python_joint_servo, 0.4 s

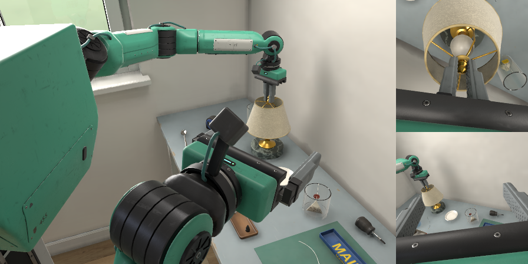R joints 28 12 -13 137 -123 74 1, 496 -31 533, 49 86 -12, 86 -50 -10, 110. L joints 44 75 -47 69 -99 84 -143, 526 713 236, 0 -1 -100, -72 69 -1, 13. Torso joints 762. Base. Camera 475 -404 786, -17 83 -53, 98 16 -8
right.servo_j([0.497, 0.202, -0.235, 2.389, -2.155, 1.288, 0.018])
right.gripper.move(0.110)
left.servo_j([0.764, 1.306, -0.812, 1.210, -1.733, 1.471, -2.497])
left.gripper.move(0.013)
torso.move(0.762)
base.move(0.000, 0.000, 0.000)

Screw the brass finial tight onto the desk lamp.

left.servo_j([0.771, 1.304, -0.818, 1.206, -1.732, 1.476, -2.720])
left.gripper.move(0.007)
